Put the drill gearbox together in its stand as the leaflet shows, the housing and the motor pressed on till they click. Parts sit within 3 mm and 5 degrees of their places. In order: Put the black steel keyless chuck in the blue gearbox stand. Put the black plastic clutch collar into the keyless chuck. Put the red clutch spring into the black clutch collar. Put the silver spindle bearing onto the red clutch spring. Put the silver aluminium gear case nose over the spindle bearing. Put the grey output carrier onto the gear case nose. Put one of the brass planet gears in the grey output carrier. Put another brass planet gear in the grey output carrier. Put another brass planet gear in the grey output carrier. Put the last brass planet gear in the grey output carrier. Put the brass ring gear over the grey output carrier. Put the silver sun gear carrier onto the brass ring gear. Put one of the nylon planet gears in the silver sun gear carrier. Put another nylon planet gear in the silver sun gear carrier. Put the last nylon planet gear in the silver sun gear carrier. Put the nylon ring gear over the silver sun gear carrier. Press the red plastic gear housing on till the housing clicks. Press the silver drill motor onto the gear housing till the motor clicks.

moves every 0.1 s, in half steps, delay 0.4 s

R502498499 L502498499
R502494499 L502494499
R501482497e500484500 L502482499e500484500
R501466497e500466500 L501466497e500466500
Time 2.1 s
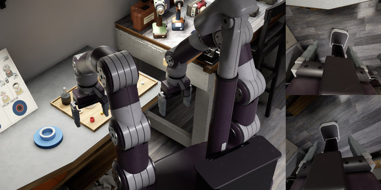C539 R523770552500600500587500549094e558667513 L451757522500600500587500549094e480666469

R502452499e502454499 L501452497e502454499
R502446499e503454496 L501446497e501454497
R501448497e503454496 L502448499e501454497
R501452497e500454500 L502452499e500454500
R502454499e498456501 L502454499e500454500
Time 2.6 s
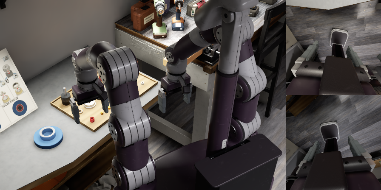C539 R523764552500600500587500549094e559661513 L451750522500600500587500549094e480660469

R500454500e500454500 L500452500e500454500
R500458500e496456502 L502458499e498456501
R502466499e494458505 L501468497e497460504
R502482499e496474505 L501482497e497474504
hold
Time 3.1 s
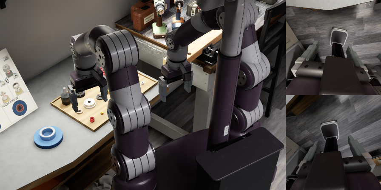C539 R523751552500600500587500549094e559649513 L451738522500600500587500549094e480648469

hold
hold
hold
R501498497
B503498505
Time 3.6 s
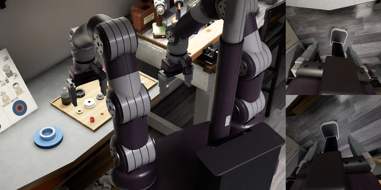C539 R523747552500600500587500549094e558644514 L451734522500600499587500549094e480642469

B509495515
B518492528
B526488540
B533484552
B539482561
B544480569
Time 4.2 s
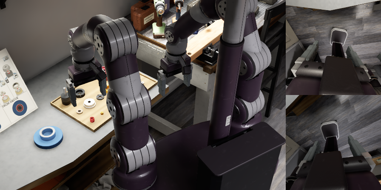C539 R520747553500600501586500552094e556644518 L450733522500600500586500552094e480642471

B548479574
B550478579
B551478580
B551478579
B548479575
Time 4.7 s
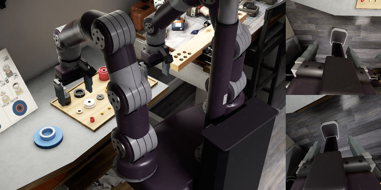C539 R499747570500600500573500568094e540644544 L437733524500600500573500568094e476642481

B545481570
B540483562
B534485552
B526487542
B519490530
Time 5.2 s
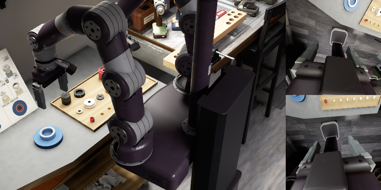C539 R465747584500600500551500586094e513644569 L419733522501600500551500586094e469642491

B510495517
hold
hold
hold
hold
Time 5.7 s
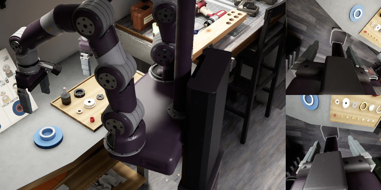C539 R445747587500600500537500593094e498643579 L409733518501600500536500593094e465642495

hold
hold
hold
hold
R497502504
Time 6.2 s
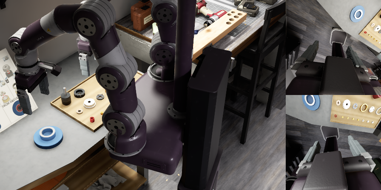C539 R445747586500600500536500593094e497644579 L409733517501600500536500593094e465642495

R490508512
R479524525500506500500
R470538534500512500500
R459554542500516500500
R454562549501516502465
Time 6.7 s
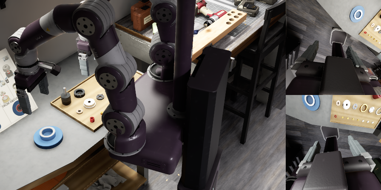C539 R444747587500600500536500593094e496644579 L409733518500600500536500593094e465642495

R449568554501516502500
R450570556501514502500
R450572556501514502500
R448570556503516501500
R447570555503516501500
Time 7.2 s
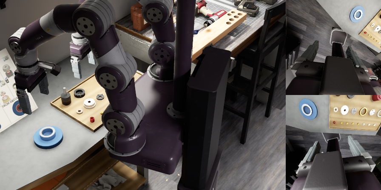C539 R434760597500600500547500588073e477652587 L409733518500600500536500593094e465642495

R447570555502516504500
R447568555502514504500
R450564556501514502500
R454554549501510502500
R461542541
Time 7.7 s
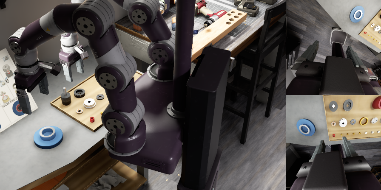C539 R421779612501600499558500581059e460669598 L409733518500600500536500593094e465642495

R473526530
R483514520
R493506508
hold
hold
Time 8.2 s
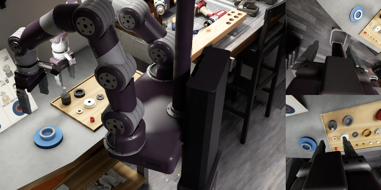C539 R409794625501600499565500576059e451685606 L409733518500600500536500593094e465642495

hold
hold
hold
R504496498
hold
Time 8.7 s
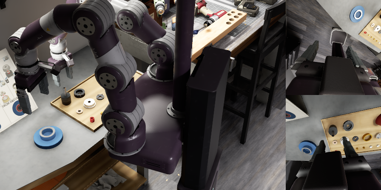C539 R407796626500600500565500576059e450687606 L409733518501600500536500593094e465642495

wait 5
R502504499
R500514500
R498532501
R496548502
R496564502
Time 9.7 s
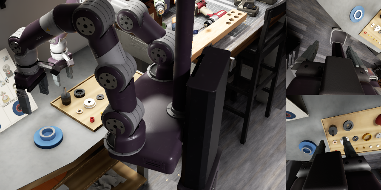C539 R407795626500600500565500576059e450686606 L409733518501600500536500593094e465642495

R498574501
R500570500
R502558499
R502538499
R502522499
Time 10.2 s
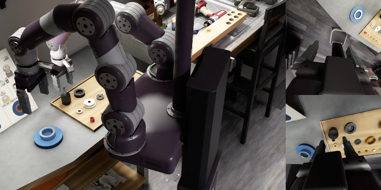C539 R406808627501600500565500576059e446698608 L409733518500600500536500593094e465642495

hold
R502502499
hold
R500498500502500499460
R500496500502500499460
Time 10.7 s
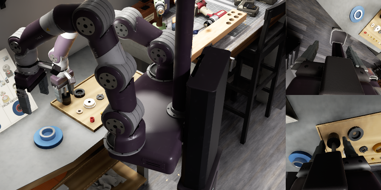C539 R406820627500600500565500576059e445706609 L409733518500600500536500593094e465642495

R502498499500500500460
R502498499500500500490
R502498499500500500490
R502498499500500500490
hold
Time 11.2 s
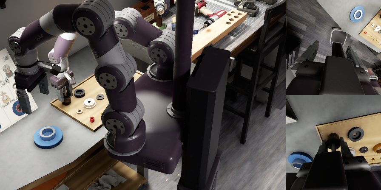C539 R406820627501600500565499576042e444706609 L409733518501600500536500593094e465642495

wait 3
R503488496
R501476488
R495460469
R492452446
R485452420
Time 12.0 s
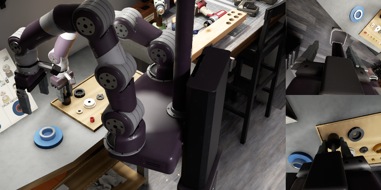C539 R406819627501600500565499576042e444706609 L409733518501600500536500593094e465642495

R482460401
R479466391
R478468389
R478470389
R479474391
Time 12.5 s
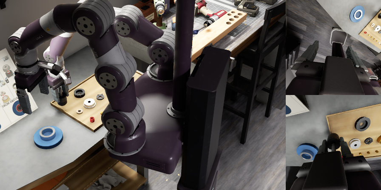C539 R403809611500600501565499576042e443696598 L409733518501600500536500593094e465642495

R482484401
R484496418
R490504442
R495504464
R498502483
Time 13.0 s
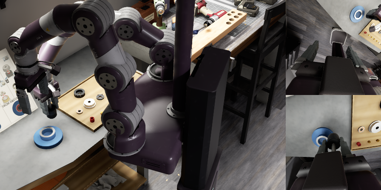C539 R397803583501600501565499576042e442692580 L409733518501600500536500593094e465642495

hold
hold
hold
hold
hold
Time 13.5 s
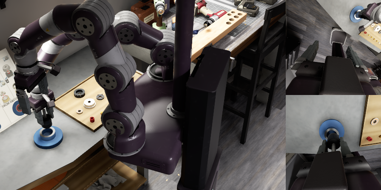C539 R395805574501600500565500576042e441694575 L409733518501600500536500593094e465642495

R502496504
hold
R503496501
hold
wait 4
R503502496
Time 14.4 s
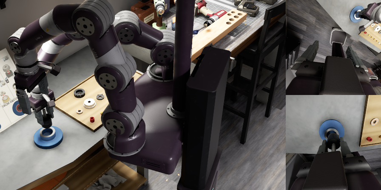C539 R395805574501600500565500576042e441694575 L409733518501600500536500593094e465642495

R500508491
R500520491
R500528491
R502528495
R504520498
R503518501
R503518501
R503518501
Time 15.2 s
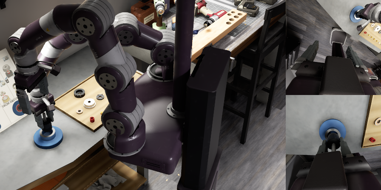C539 R394810572501600500565499576042e439700574 L409733518501600500536500593094e465642495

R503514501
hold
hold
R502496499
hold
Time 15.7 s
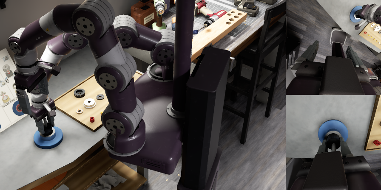C539 R394816572500600500565500576042e438704574 L409733518501600500536500593094e465642495

R503498501500500500510
hold
hold
hold
R502498499
R502488499
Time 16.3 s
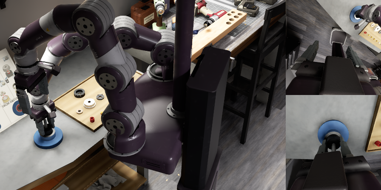C539 R394817572501600500565500576052e438704574 L409733517501600500536500593094e465642495

R503474501
R503452501
R503436501
R505428504
R508434511500500500515
R514450531
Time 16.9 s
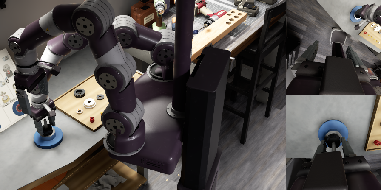C539 R394813572501600500565500576052e439700574 L409733518501600500536500593094e465642495

R519470553
R527494576
R532512592
R538526598
R537532600
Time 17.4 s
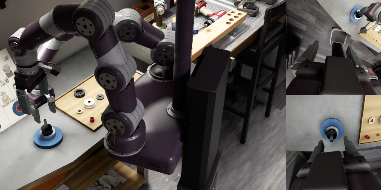C539 R396798577500600500565500576067e444688577 L409733517501600500536500593094e465642495

R537536600
R537538600
R537540600
R536538599
R536538599
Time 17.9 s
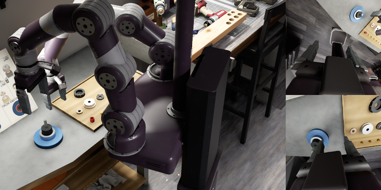C539 R404803601500600499565500576067e445690594 L409733518501600500536500593094e465642495

R535538597
R531536585
R526530570
R517522550
R510514528
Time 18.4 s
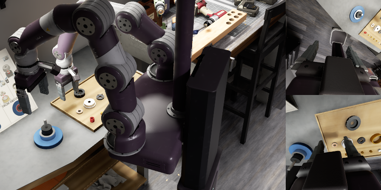C539 R414814627500600499565500576067e449699611 L409733518501600500536500593094e465642495

R507506512503500501500
hold
hold
hold
hold
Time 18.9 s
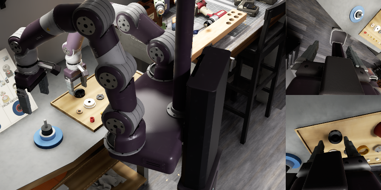C539 R419820641500600500565500576067e451705619 L409733518501600500536500593094e465642495

hold
R499498498
R498498496
hold
hold
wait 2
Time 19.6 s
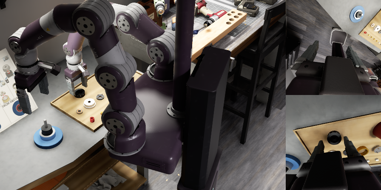C539 R419820641500600500565500576067e451705619 L409733518501600500536500593094e465642495

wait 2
R504502503
R505508506
R505518506
R504526503
R503524501
R502516499
hold
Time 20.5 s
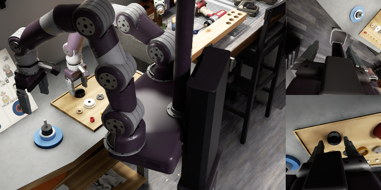C539 R419822642500600500565500576067e451707620 L409733518501600500536500593094e465642495

hold
R502498499
R502498499500500500460
R502498499500500500460
R502498499500500500460
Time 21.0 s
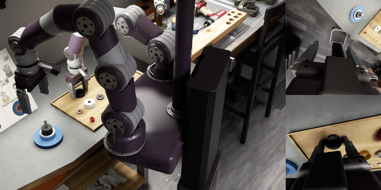C539 R419827642500600500565500576067e451710620 L409733518501600500536500593094e465642495

R502498499500500500490
R502498499500500500490
R501498497500500500490
hold
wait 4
R501488497
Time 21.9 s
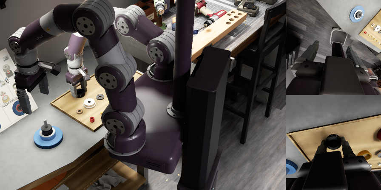C539 R419827642500600500565500576050e451711620 L409733518501600500536500593094e465642495

R498476492
R493460474
R486450451
R476444429
R471446411
R469448401
R468452400
R468452400
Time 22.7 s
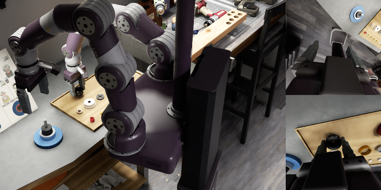C539 R417818636500600501565499576050e449701613 L409733518501600500536500593094e465642495

R468452400
R466450400
R468452400
R467456398
R465460399
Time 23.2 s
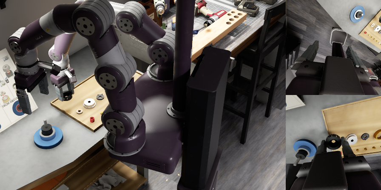C539 R408805610500600501565499576050e446690596 L409733518501600500536500593094e465642495

R468474408
R474488421
R483498446
R490504467
R497504486
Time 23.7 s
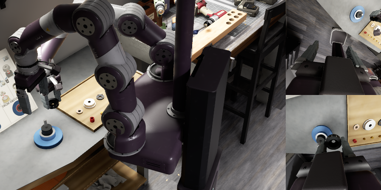C539 R399794584500600501565499576050e445685579 L409733518501600500536500593094e465642495

hold
hold
hold
hold
hold
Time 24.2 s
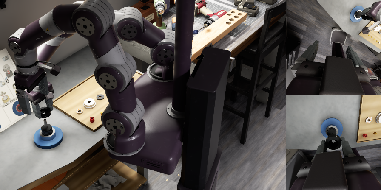C539 R395795574500600500565500576050e444687575 L409733518501600500536500593094e465642495

R504498503
hold
R503498501
hold
hold
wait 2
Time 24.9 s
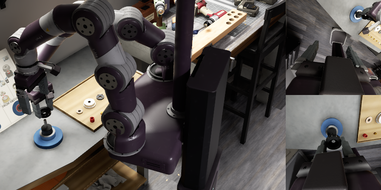C539 R395795574500600500565500576050e444687575 L409733518501600500536500593094e465642495

hold
R501504497
R501512493
R500522491
R499530494
R500526496
R502520499
R502522499
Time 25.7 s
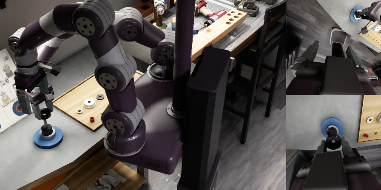C539 R395797573500600500565500576050e443689574 L409733518501600500536500593094e465642495

R503528501
R503534501
R503536501
R503530501
R503520501
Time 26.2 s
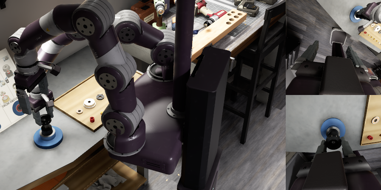C539 R394805572501600500565500576050e441695574 L409733518501600500536500593094e465642495

hold
hold
hold
R503500501500500500510
hold
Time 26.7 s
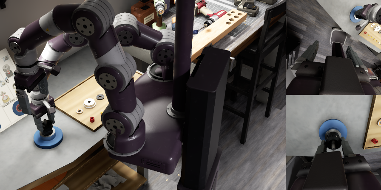C539 R394812572500600500565500576050e439700574 L409733517501600500536500593094e465642495

hold
hold
R502492499
R502484499
R504468503
R507448505
